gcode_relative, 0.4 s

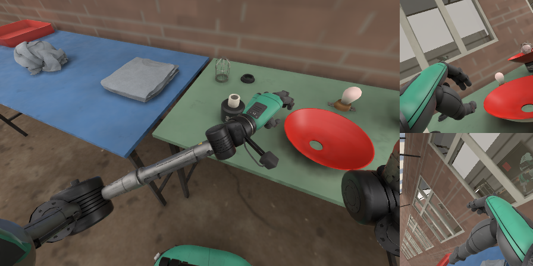R 439 -40 562, 32 95 8, 86 -32 41, 96, tips 15 -12 123, 21 106 124, 4 106 125, -13 107 122, -28 104 102. L 520 -157 147, 52 -62 -60, -53 32 -79, 32, tips 15 -23 124, 24 -70 125, 6 -70 125, -10 -40 66, -22 -39 60. Base. Head 9 40. Camera 157 13 468, 63 12 -77, 15 -99 -3

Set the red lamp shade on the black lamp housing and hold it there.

T2 G91 G1 X-59.7 Y-34.2 Z-62.6 A7.8 B-4.0 C-10.6 S31.6
